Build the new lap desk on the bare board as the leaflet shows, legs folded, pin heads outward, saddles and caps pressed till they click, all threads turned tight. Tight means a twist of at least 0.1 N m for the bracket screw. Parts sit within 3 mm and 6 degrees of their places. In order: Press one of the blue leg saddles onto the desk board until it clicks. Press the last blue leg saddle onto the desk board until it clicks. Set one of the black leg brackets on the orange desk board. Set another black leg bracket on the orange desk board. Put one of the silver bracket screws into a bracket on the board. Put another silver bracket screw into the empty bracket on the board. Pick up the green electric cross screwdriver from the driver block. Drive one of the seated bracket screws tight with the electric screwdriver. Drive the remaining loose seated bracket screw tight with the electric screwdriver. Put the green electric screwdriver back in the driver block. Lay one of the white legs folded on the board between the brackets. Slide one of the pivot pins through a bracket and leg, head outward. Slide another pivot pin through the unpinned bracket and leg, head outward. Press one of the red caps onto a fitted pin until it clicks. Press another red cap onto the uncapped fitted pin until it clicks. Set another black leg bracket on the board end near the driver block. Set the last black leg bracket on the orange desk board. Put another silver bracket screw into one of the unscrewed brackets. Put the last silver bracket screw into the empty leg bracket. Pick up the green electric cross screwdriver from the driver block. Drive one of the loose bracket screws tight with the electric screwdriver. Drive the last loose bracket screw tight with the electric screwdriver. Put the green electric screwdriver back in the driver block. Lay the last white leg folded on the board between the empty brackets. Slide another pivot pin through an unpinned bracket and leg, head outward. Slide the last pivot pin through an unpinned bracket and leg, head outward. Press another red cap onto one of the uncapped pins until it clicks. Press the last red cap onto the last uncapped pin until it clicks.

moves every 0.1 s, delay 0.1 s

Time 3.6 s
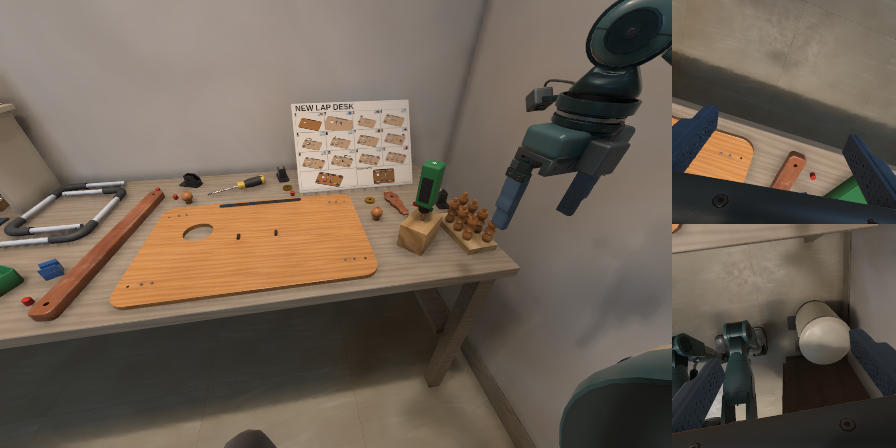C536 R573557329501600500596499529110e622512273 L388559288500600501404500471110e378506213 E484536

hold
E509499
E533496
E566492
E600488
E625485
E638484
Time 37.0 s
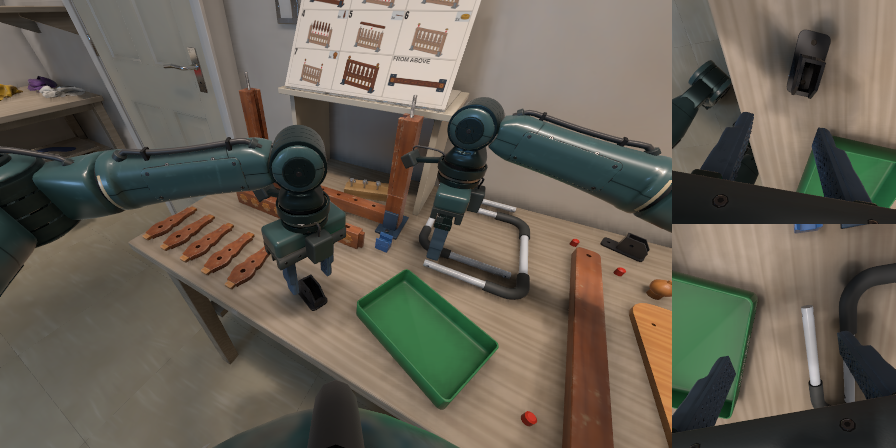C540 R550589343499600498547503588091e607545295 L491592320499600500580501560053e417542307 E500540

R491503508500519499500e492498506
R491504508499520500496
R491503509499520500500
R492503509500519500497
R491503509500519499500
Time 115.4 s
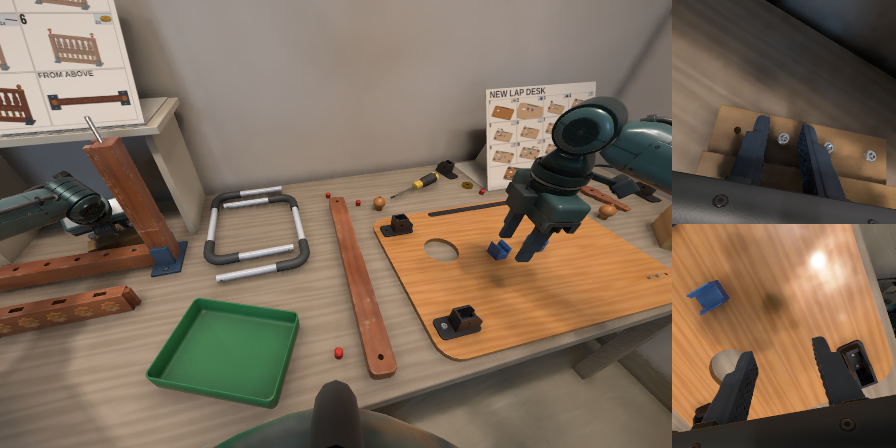C540 R582587335500600501499501400049e625547275 L361612378461576553582502557026e379549276 E500540

hold
hold
hold
hold
hold
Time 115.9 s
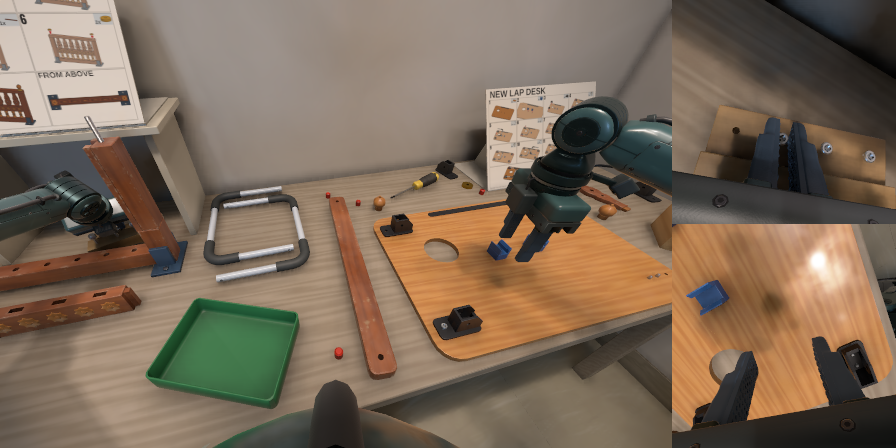C540 R582587335500600501499501400049e625547275 L361612378461576553582502557009e380549276 E500540

hold
hold
hold
hold
L500496500
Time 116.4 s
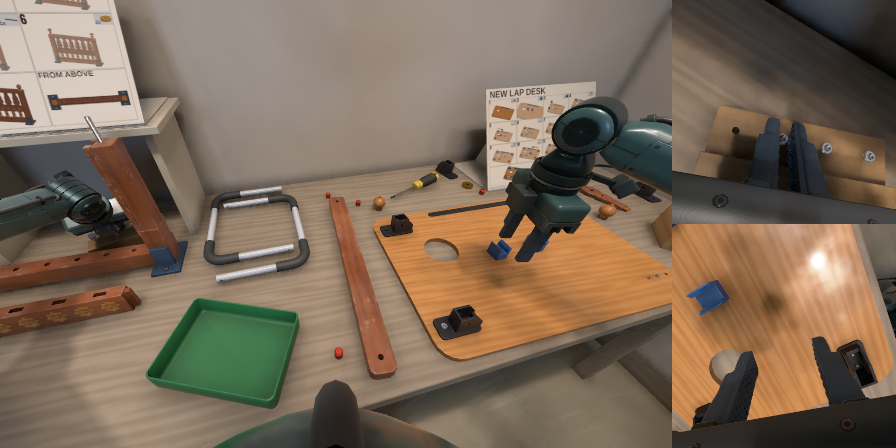C540 R582587335500600501499501400049e625547275 L361612378461576553582502557009e380549276 E500540

L500492500
L500489500
L498489498501499499500
L489489488502494495500
L479489476504488491500
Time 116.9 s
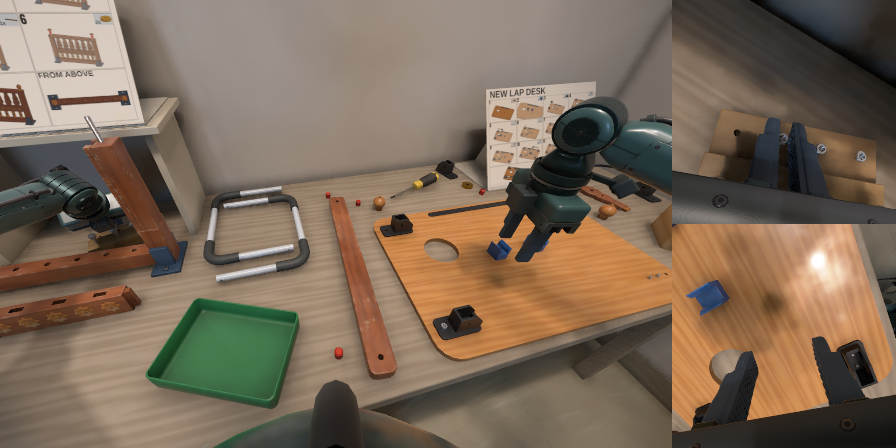C540 R582587335500600501499501400049e625547275 L361608378462576553582501558009e379548275 E500540

L476490471505485489500
L481491471505485489500
L487490473505485489500
L491490473504485489500
L498491474504484489500
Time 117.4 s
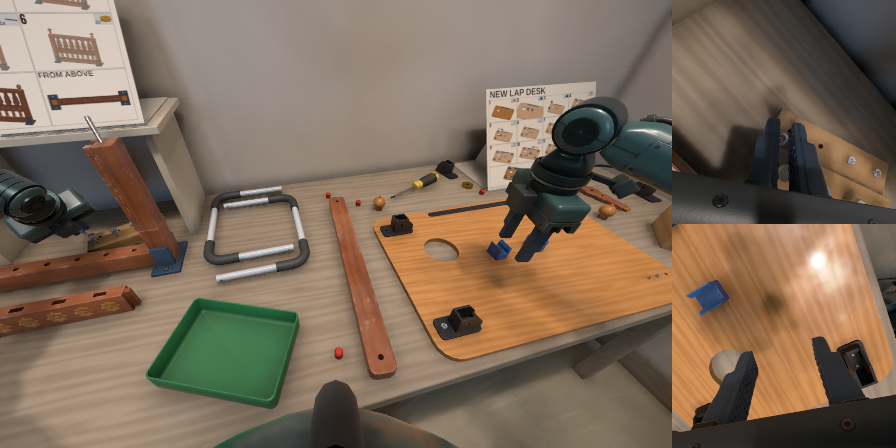C540 R582587335500600501499501400049e625547275 L351603364463578550564482575009e372546262 E500540

L505492476504484489500
L509492477504485489500
L512491478504485489500
L515492478504484490500
L519492480504484490500
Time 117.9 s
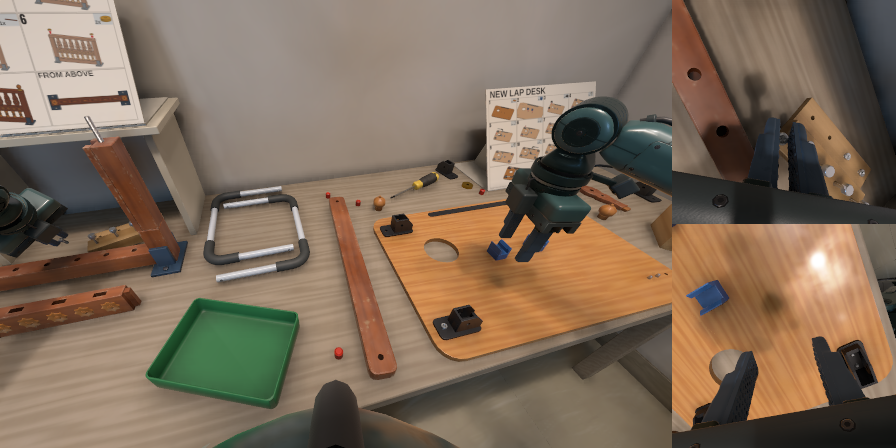C540 R582587335500600501499501400049e625547275 L354598352465581547535465587009e368544251 E500540

L523493481504484490500
L527494482503484490500
L529494483503484490500
L531493484503483490500
L533494484503483490500
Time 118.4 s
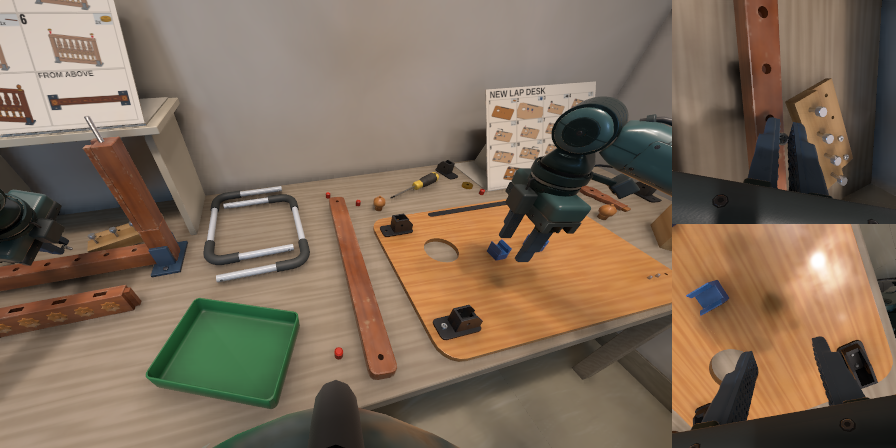C540 R582587335500600501499501400049e625547275 L366594342467584543502455589009e367544244 E500540

L535494486503483490500
L536495487503483491500
L537495488503484491500
L538495489503483491500
Re501500500 L539495490503483491500e503496515
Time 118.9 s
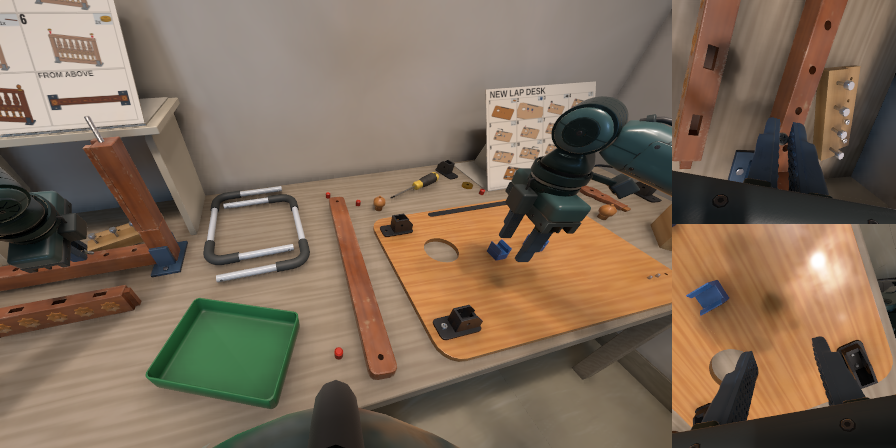C540 R582587335500600501499501400049e625547275 L384591334469587539468452581009e367543245 E500540

L540496492503483491500e504496517
L540495493503483491500e505496521
L539497493502482491500e506497523
L539496494502482491500
L539496496502482492500
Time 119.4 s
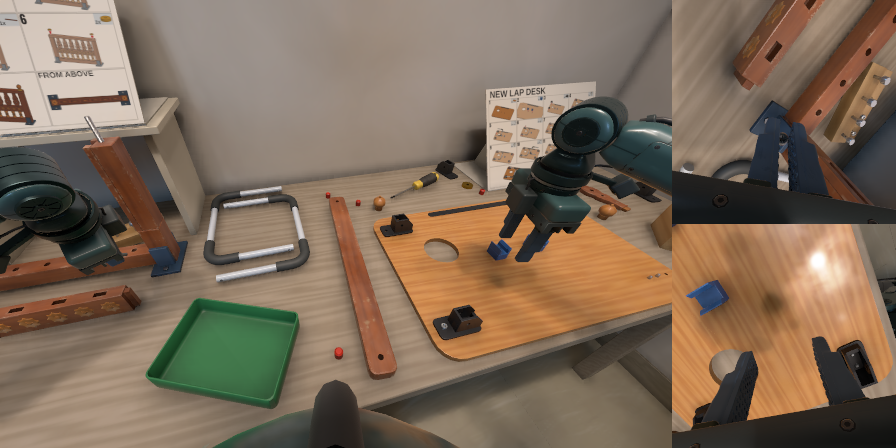C540 R582587335500600501499501400049e625547275 L405589330472589535437455564009e370542255 E500540

L536497497502484493500
L522499498502490495500
L508500499501496498500
L501500500500499499500
hold
